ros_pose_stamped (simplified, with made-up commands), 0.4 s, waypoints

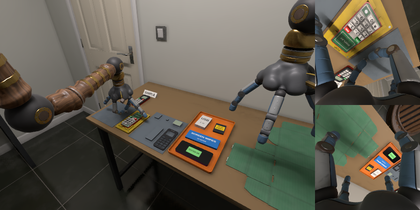R 624 -267 1045, 0 0 -100, 0 100 0, 195, tips 0 -110 179, 109 0 179, 0 109 179, -109 0 179. L 570 401 839, 5 5 -100, -98 -18 -6, 15, tips 0 18 163, 146 0 158, 0 -17 163, -146 0 157. Base. Camera 105 -255 1358, 64 55 -53, 63 -78 -5
right_pose: {position: {x: 0.6236, y: -0.2667, z: 1.0448}, orientation: {x: 0.000, y: -1.000, z: 0.000, w: 0.000}}
right_gripper: {position: 0.1954}
right_thumb: {thumb_x: 0.0000, thumb_y: -0.1096, thumb_z: 0.1789}
right_index: {index_x: 0.1094, index_y: 0.0000, index_z: 0.1790}
right_middle: {middle_x: 0.0000, middle_y: 0.1094, middle_z: 0.1790}
right_ring: {ring_x: -0.1094, ring_y: 0.0000, ring_z: 0.1790}
left_pose: {position: {x: 0.5701, y: 0.4006, z: 0.8386}, orientation: {x: -0.768, y: 0.640, z: -0.004, w: 0.035}}
left_gripper: {position: 0.0151}
left_thumb: {thumb_x: 0.0000, thumb_y: 0.0176, thumb_z: 0.1630}
left_index: {index_x: 0.1458, index_y: 0.0000, index_z: 0.1578}
left_middle: {middle_x: 0.0004, middle_y: -0.0171, middle_z: 0.1631}
left_ring: {ring_x: -0.1464, ring_y: 0.0000, ring_z: 0.1570}
base: {forward: 0.0000, left: 0.0000, turn_left: 0.000}

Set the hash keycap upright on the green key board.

right_pose: {position: {x: 0.6236, y: -0.2665, z: 1.0448}, orientation: {x: 0.000, y: -1.000, z: 0.000, w: 0.001}}
left_pose: {position: {x: 0.5931, y: 0.4282, z: 0.8382}, orientation: {x: -0.920, y: 0.393, z: -0.002, w: 0.004}}
left_thumb: {thumb_x: 0.0000, thumb_y: 0.0169, thumb_z: 0.1634}
left_index: {index_x: 0.1452, index_y: 0.0000, index_z: 0.1582}
left_middle: {middle_x: 0.0004, middle_y: -0.0171, middle_z: 0.1632}
left_ring: {ring_x: -0.1465, ring_y: 0.0000, ring_z: 0.1569}
